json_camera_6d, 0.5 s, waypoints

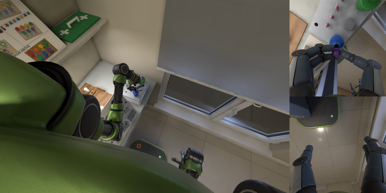R 250 474 792, 5 38 92, 42 -85 33, 126, tips 0 -75 146, 12 74 147, -12 74 147. L -70 -58 854, 0 47 88, 99 -11 6, 13, tips 0 15 129, 12 -17 130, -12 -14 130. Base. Head 25 62. Camera 916, 0 -47 -88
{"right": {"position": [0.250, 0.474, 0.792], "rotation": [-0.908, -0.369, 0.197, 0.416, -0.848, 0.329], "gripper": 0.126, "thumb": [0.000, -0.075, 0.146], "index": [0.012, 0.074, 0.147], "middle": [-0.012, 0.074, 0.147]}, "left": {"position": [-0.070, -0.058, 0.854], "rotation": [-0.126, -0.878, 0.462, 0.992, -0.112, 0.058], "gripper": 0.013, "thumb": [0.000, 0.015, 0.129], "index": [0.012, -0.017, 0.130], "middle": [-0.012, -0.014, 0.130]}, "base": [0.000, 0.000, 0.000], "head": [0.436, 1.082]}

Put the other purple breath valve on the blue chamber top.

{"right": {"position": [0.250, 0.473, 0.792], "rotation": [-0.908, -0.369, 0.197, 0.416, -0.848, 0.328], "gripper": 0.126, "thumb": [0.000, -0.075, 0.146], "index": [0.012, 0.074, 0.147], "middle": [-0.012, 0.074, 0.147]}, "left": {"position": [-0.070, -0.053, 0.860], "rotation": [-0.124, -0.877, 0.464, 0.992, -0.112, 0.054], "gripper": 0.000, "thumb": [0.000, 0.011, 0.127], "index": [0.012, -0.015, 0.130], "middle": [-0.012, -0.011, 0.129]}, "base": [0.001, 0.000, 0.000], "head": [0.437, 1.082]}
